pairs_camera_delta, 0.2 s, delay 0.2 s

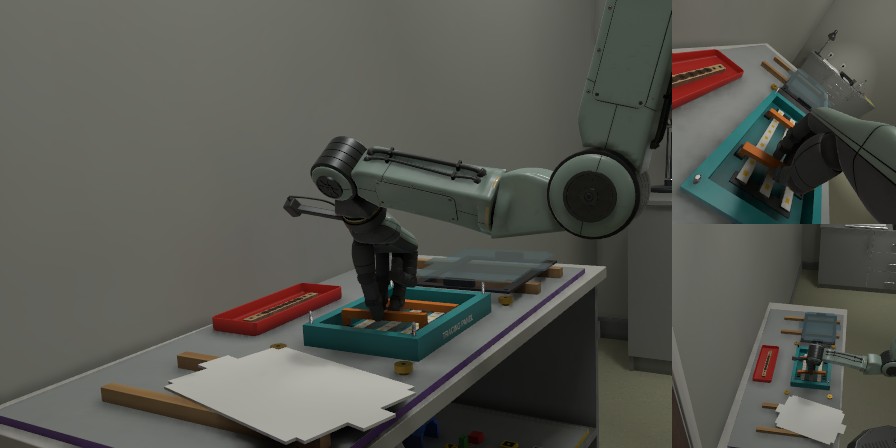R 73 130 1183, 6 99 15, 54 -16 83, 8, tips 19 42 149, 31 68 150, 8 70 150, -14 52 68. Base. Camera 370, -6 -99 -15

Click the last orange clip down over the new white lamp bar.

position x=-1 y=-1 z=-1 grip=-8 thumb thumb_x=+4 thumb_y=+26 thumb_z=-10 index index_x=-3 index_y=-15 index_z=-6 middle middle_x=-1 middle_y=-10 middle_z=-5 ring ring_x=+0 ring_y=+0 ring_z=+0 | base forward=+0 left=+0 turn_left=+0.0
